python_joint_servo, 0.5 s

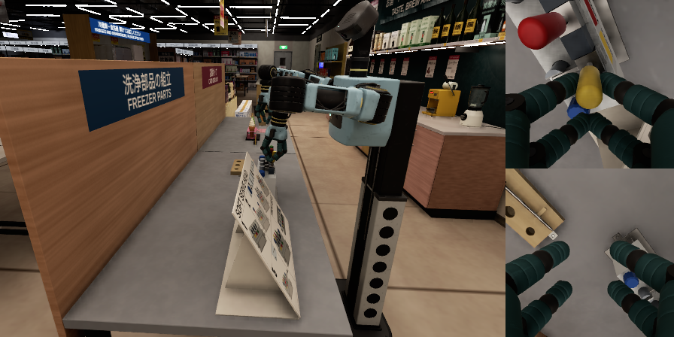R joints 113 74 -100 125 -78 96 91, 381 -279 1120, 0 0 -100, -76 65 0, 30, tips 19 -23 131, 19 23 131, -19 23 131, -19 -23 131. L joints 99 25 -101 123 -96 80 -109, 356 23 1027, 14 -1 -99, -89 45 -13, 9, tips 19 12 130, 19 -13 130, -19 -5 130, -19 5 130. Torso joints 777. Base. Camera 387 1110 1375, 4 -94 -34, -100 -5 2
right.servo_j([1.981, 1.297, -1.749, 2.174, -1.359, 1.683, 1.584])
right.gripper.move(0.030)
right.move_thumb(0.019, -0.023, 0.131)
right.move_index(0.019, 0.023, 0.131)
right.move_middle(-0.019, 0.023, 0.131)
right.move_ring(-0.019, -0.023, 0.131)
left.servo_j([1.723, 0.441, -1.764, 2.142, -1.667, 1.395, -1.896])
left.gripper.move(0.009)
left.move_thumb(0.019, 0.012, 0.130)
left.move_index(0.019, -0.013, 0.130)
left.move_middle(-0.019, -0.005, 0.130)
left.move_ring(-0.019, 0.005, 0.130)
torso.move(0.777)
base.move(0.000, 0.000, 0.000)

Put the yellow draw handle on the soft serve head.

right.move_index(0.019, 0.024, 0.131)
right.move_middle(-0.019, 0.022, 0.131)
left.servo_j([1.688, 0.443, -1.746, 2.038, -1.569, 1.396, -2.016])
left.gripper.move(0.000)
left.move_thumb(0.019, -0.013, 0.116)
left.move_index(0.018, 0.029, 0.096)
left.move_middle(-0.019, 0.032, 0.099)
left.move_ring(-0.019, -0.032, 0.098)
